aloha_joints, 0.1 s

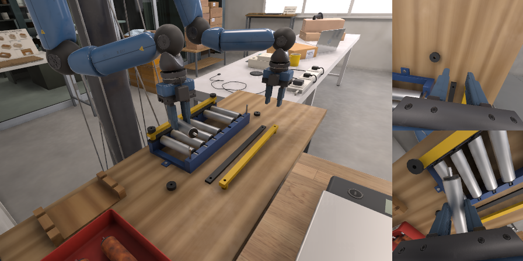R joints -25 -7 112 -5 -100 44, 385 -96 127, 11 -5 -99, 35 94 0, 30. L joints 10 15 79 0 -93 -101, 521 289 85, 0 0 -100, 100 -2 0, 34. Torso joints 845. Base. Camera 766 -497 435, -54 66 -52, 79 61 -4
[0.166, 0.254, 1.372, 0.003, -1.626, -1.755, 0.37, -0.436, -0.125, 1.950, -0.089, -1.743, 0.774, 0.32, 0.845, 0.000, 0.000, 0.000]

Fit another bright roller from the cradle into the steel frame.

[0.167, 0.256, 1.369, 0.004, -1.625, -1.756, 0.37, -0.603, -0.048, 1.870, -0.096, -1.732, 0.827, 0.20, 0.845, 0.000, 0.000, 0.000]
